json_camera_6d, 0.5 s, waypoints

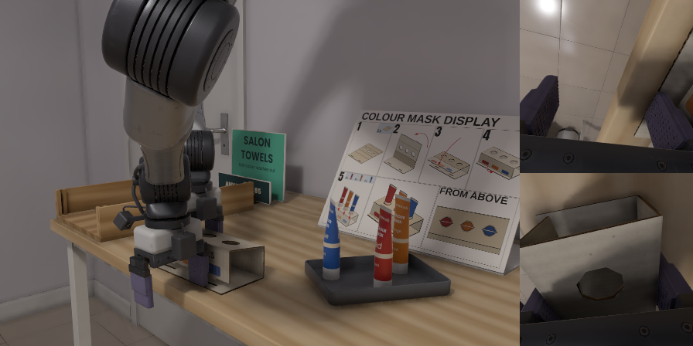R -121 131 912, -1 99 16, 69 -11 71, 82. L -138 178 787, 3 98 19, 70 -16 70, 94. Base. Camera 322, 0 -99 -17
{"right": {"position": [-0.121, 0.131, 0.912], "rotation": [-0.720, -0.117, 0.685, 0.694, -0.109, 0.711], "gripper": 0.082}, "left": {"position": [-0.138, 0.178, 0.787], "rotation": [-0.719, -0.117, 0.686, 0.695, -0.157, 0.702], "gripper": 0.094}, "base": [0.000, 0.000, 0.000]}

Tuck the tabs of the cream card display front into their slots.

{"right": {"position": [-0.122, 0.151, 0.915], "rotation": [-0.720, -0.118, 0.684, 0.694, -0.108, 0.712], "gripper": 0.079}, "left": {"position": [-0.137, 0.186, 0.787], "rotation": [-0.721, -0.116, 0.683, 0.692, -0.125, 0.710], "gripper": 0.094}, "base": [0.000, 0.000, 0.000]}
